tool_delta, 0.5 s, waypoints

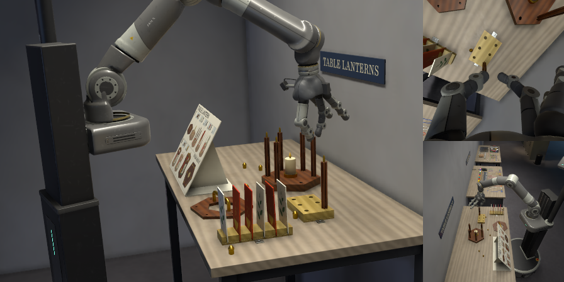R 284 361 1570, 8 99 8, 72 -12 69, 18, tips 0 -22 176, 30 124 157, 0 19 178, -30 124 157. Base. Camera 614, -1 23 97, 100 6 0

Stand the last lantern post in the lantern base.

R452478528499499502501t500500500i500500500m500500500r500500500 B500500500
